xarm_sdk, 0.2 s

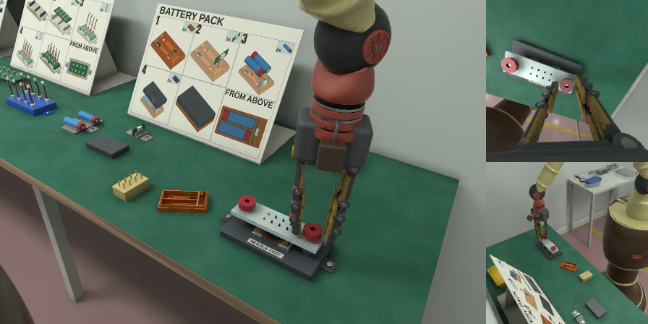R 137 -562 73, 0 0 -100, -44 -90 0, 37. Base. Camera -232 -329 452, 80 -25 -55, -27 -96 4
arm.set_servo_cartesian([137.0, -561.8, 72.6, -179.7, 0.0, -26.1])
arm.set_gripper_position(238)
base.move(0.0, 0.0, 0.0)

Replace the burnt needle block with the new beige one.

arm.set_servo_cartesian([137.4, -561.5, 72.8, -179.8, 0.1, -54.6])
arm.set_gripper_position(154)
